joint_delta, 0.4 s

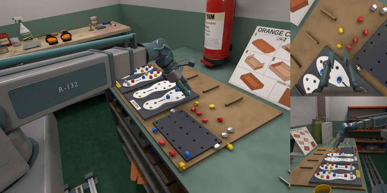R joints -26 82 65 56 -27 -65 -97, 671 197 95, 45 -23 -86, -72 -67 -20, 24. Torso joints 706. Base. Camera 252 -359 525, 31 78 -54, 89 -44 -12

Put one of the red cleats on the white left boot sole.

R521443470470319630489500
